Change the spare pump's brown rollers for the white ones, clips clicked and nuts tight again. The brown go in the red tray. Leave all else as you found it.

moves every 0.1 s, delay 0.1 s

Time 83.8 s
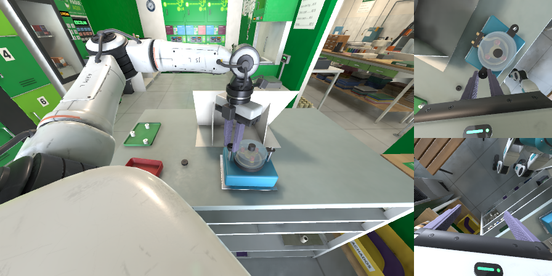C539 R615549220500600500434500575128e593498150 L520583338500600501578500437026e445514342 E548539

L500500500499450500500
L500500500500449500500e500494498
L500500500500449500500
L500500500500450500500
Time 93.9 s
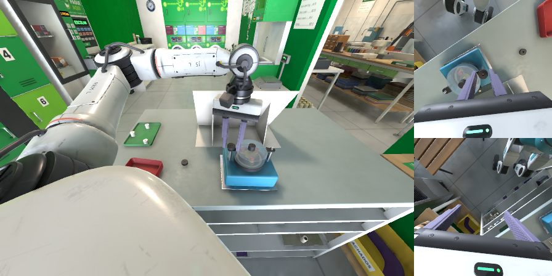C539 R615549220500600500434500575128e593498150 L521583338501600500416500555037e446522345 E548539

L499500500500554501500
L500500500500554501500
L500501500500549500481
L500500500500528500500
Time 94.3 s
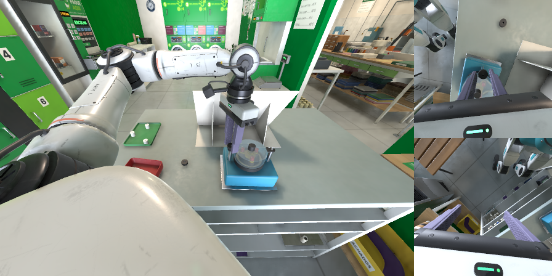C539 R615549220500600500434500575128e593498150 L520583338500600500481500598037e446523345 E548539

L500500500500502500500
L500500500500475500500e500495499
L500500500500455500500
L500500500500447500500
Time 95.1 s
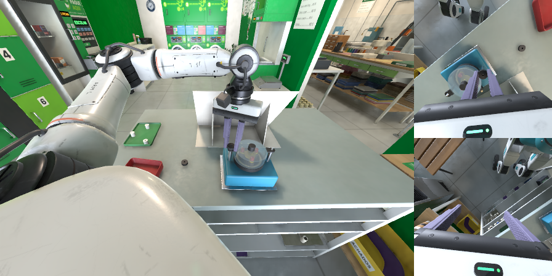C539 R615550220500600500434500575128e594498150 L520583338500600500403500526025e446521345 E548539

L500500500500446500500
L500500500500446500500
L500500500500446500500
L500500500500446500500e499495499
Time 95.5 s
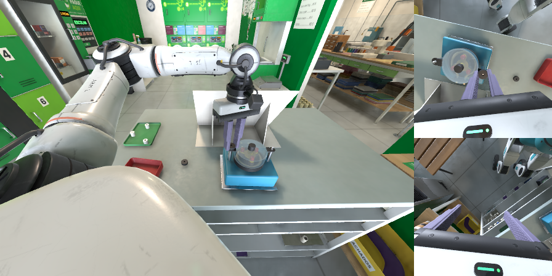C539 R615549220500600500434500575128e593498150 L520583338500600500415500447025e446519344 E548539

L500500500500446500500
L500500500500446500500
L499500500500446500500e499494498
L499500500500446500500
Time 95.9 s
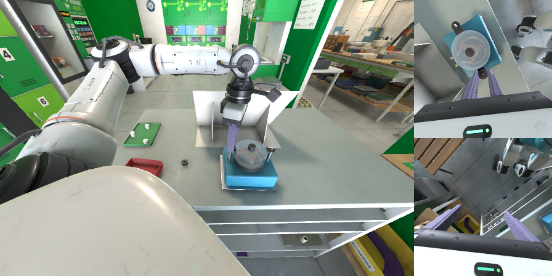C539 R615550220500600500434500575128e593498150 L521583338500600500482500402025e446517343 E548539

L499500500500446500500
L499500500500446500500
L499500500500446500500e499494498
L499500500500446500500
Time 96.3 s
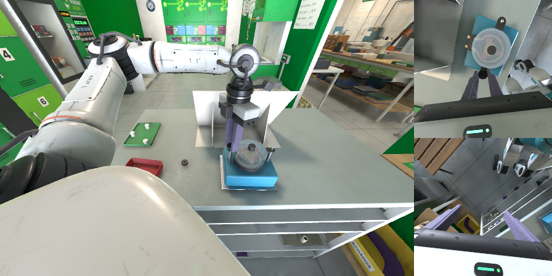C539 R615550220500600500434500575128e593498150 L520583338500600500560500420025e445515343 E548539

L500500499500446500500
L500500499500446500500e499492497
L500500499500446500500
L500500499500446500500
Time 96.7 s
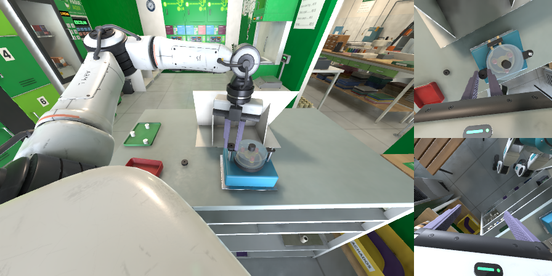C539 R615549220500600500434500575128e593498150 L520583338500600500599500490025e446512342 E548539

L500500499500446500500
L500500499500446500500e499493497
L500500499500446499500
L500500499500446500500
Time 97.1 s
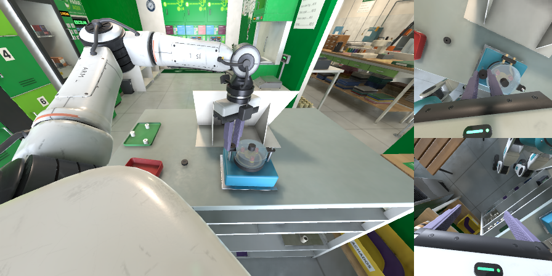C539 R615549220500600500434500575128e593498150 L520583338500600500575500566025e445510341 E548539

L500500499500450500500
L500500499500469500500
L500500500500489500500
hold
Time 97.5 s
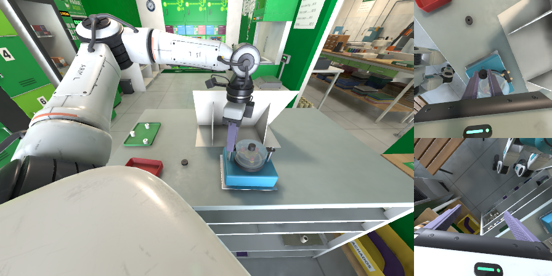C539 R615549220500600500434500575128e593498150 L520582338500600500535500594025e446508340 E548539

hold
L500500500500503500511
L500500500500509500500e500497499
L500500500500527500500
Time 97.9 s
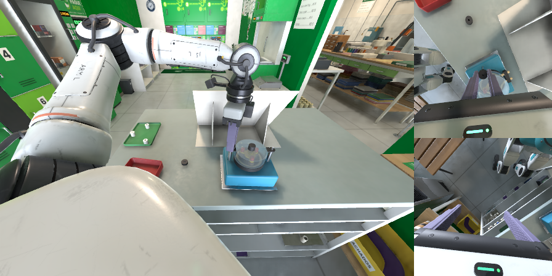C539 R615549220500600500434500575128e593498150 L520583338500600500541500591025e446508340 E548539

L500500500500545500500
L500500500500553500500
L500500500500554500500
L500500500500554500500e499504502
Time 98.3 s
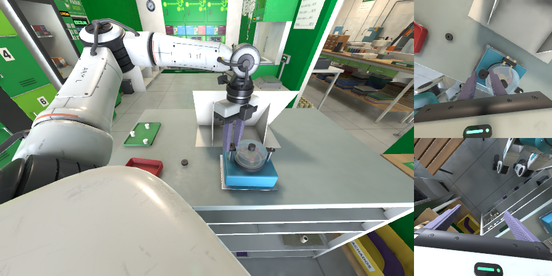C539 R615549220500600500434500575128e593498150 L520583338500600500592500539036e445511342 E548539

L500500500500554500500
L500500500500554500500
L500500500500554500500
L501500500500554499500e499504501
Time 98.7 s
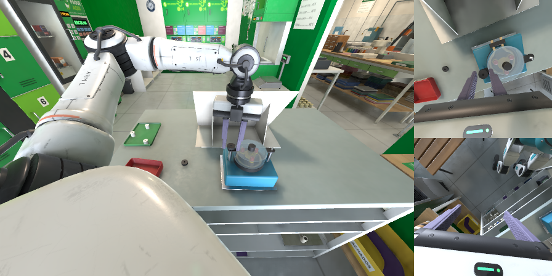C539 R615550220500600500434500575128e594498150 L520583338500600500591500459036e446514343 E548539

L500500500500554500500
L500499500500554500500
L500500500500553500500
L500501500500553500500e499503501
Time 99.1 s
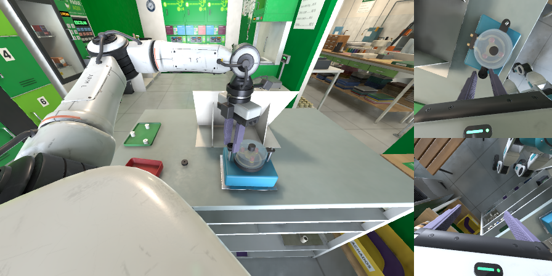C539 R615550220500600500434500575128e593498150 L520583338500600500532500405036e445516343 E548539

L500500500500554500500
L500499500500554500500
L500500500500554500500
L500501500500554500500e500504501
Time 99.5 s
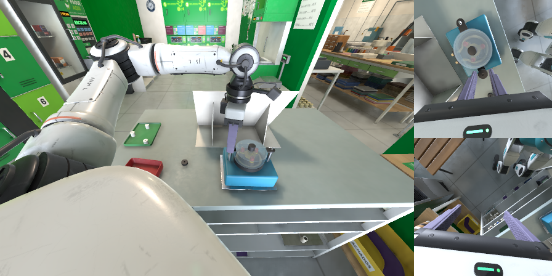C539 R615550220500600500434500575128e593498150 L520583338500600500452500412036e445518344 E548539

L500500500500554500500
L500500500500554500500
L500500500500554500500e501503501
L500500500500554500500
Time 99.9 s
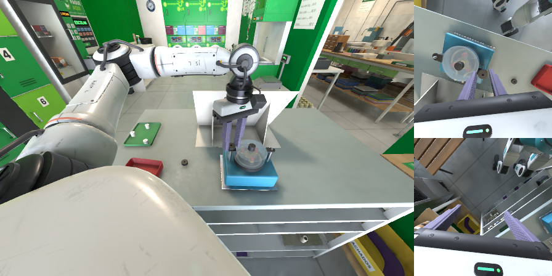C539 R615549220500600500434500575128e593498150 L520583338500600500403500476036e445520344 E548539

L500500500500554500500
L500501500500554500500e501501500
L500500500500554500500
L500499500501554500500
